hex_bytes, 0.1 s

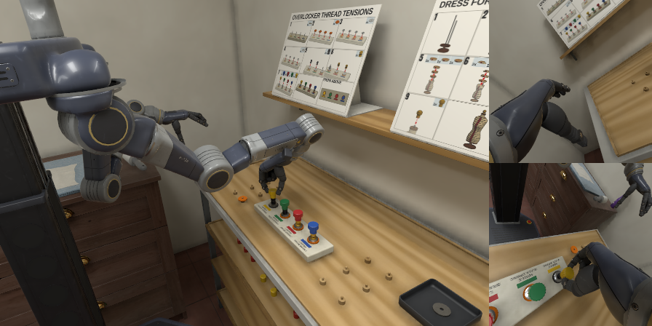R 48 500 890, 1 100 0, -89 1 46, 12, tips 16 29 124, 15 65 125, 7 45 63, -10 42 56, -22 42 51. L -231 388 1188, 45 87 21, -78 50 -37, 96, tips 15 12 123, 21 -106 124, 4 -106 125, -13 -107 122, -28 -104 102. Base. Camera 589, -3 41 91, 100 8 0

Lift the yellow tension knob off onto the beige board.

7FE7FF7F7800800800FFF800800800800800800800800800800800800800800800800800800800800800000800800800800800800800800800800800800800800800800800800
